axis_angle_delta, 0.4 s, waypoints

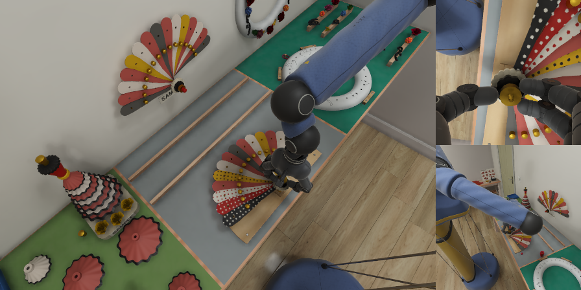R 471 -155 844, 1 0 -100, 99 12 1, 25, tips 0 -25 158, 15 23 160, -15 23 160. Base. Camera 377 166 1590, 40 -32 -86, -72 -69 -8

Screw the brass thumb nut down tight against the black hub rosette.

position: 0.1 -0.2 0.0; rotation: -0.01 0.00 1.00 41.6; gripper: 2.6; thumb: 0.0 0.1 0.0; index: 0.0 0.0 0.0; middle: 0.0 0.1 0.0
base: 0.0 0.0 0.0
